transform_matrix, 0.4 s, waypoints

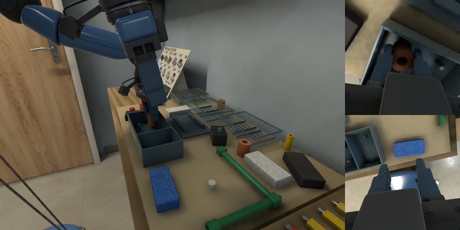R 525 -120 251, 24 0 -97, 0 -100 0, 42. L 567 166 71, 11 4 -99, 33 -95 0, 32. Base. Camera 465 -421 347, 27 87 -42, 95 -30 -2
right matrix: 0.971 -0.001 0.239 0.525 0.000 -1.000 -0.001 -0.120 0.239 0.001 -0.971 0.251; gripper: 0.042
left matrix: 0.939 0.326 0.114 0.567 0.323 -0.945 0.041 0.166 0.121 -0.002 -0.993 0.071; gripper: 0.032
base: 0.000 0.000 0.000

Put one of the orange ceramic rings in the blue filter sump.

left matrix: 0.939 0.325 0.116 0.568 0.322 -0.946 0.041 0.166 0.123 -0.001 -0.992 0.057; gripper: 0.000
